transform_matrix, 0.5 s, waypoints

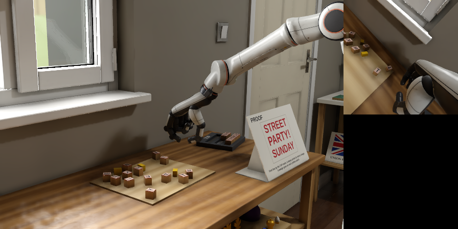R 735 -133 807, -1 0 -100, 100 1 -1, 12, tips 24 43 155, 24 91 157, 9 62 105, -14 57 94, -30 55 85. Base. Camera 179 1162 1218, 42 -88 -21, -90 -43 1
matrix: -0.015 1.000 -0.014 0.735 1.000 0.015 -0.002 -0.133 -0.002 -0.014 -1.000 0.807; gripper: 0.012; thumb: 0.024 0.043 0.155; index: 0.024 0.091 0.157; middle: 0.009 0.062 0.105; ring: -0.014 0.057 0.094; little: -0.030 0.055 0.085
base: 0.000 0.000 0.000

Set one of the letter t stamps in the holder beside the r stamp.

matrix: -0.040 0.999 0.000 0.761 0.999 0.040 -0.007 -0.033 -0.007 -0.001 -1.000 0.796; index: 0.024 0.090 0.157; middle: 0.008 0.062 0.105
